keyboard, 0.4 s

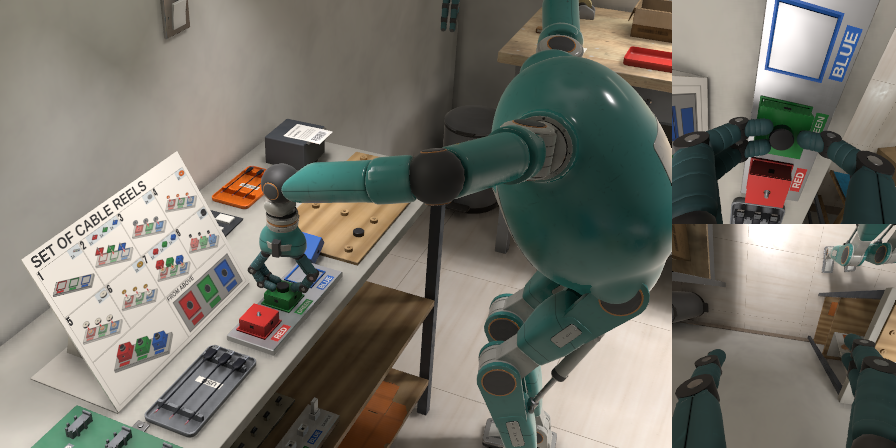R 310 784 2312, 0 100 0, -25 0 -97, 126, tips 0 -75 146, 12 74 147, -12 74 147. L -97 1020 1407, 0 100 0, 96 0 -29, 24, tips 0 21 129, 12 -18 130, -12 -20 130. Base. Camera 1058, 0 53 85, 100 0 0

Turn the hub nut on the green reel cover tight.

L> a1 q37 z3 index 0 -1 0
